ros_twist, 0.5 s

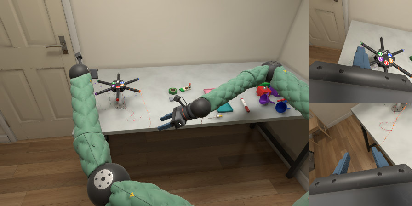R 766 -13 923, 68 46 -57, 53 -85 -5, 60. L 1193 89 1076, 69 -56 -46, -65 -76 -5, 0. Camera 306 541 1582, 54 -59 -60, -73 -68 1

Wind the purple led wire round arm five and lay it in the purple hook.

right_twist: {linear: {x: 0.000, y: -0.002, z: 0.001}, angular: {x: 0.00, y: 0.00, z: 0.00}}
right_gripper: {position: 0.060}
left_twist: {linear: {x: 0.140, y: -0.007, z: -0.081}, angular: {x: -0.03, y: -0.15, z: 0.15}}
left_gripper: {position: 0.000}
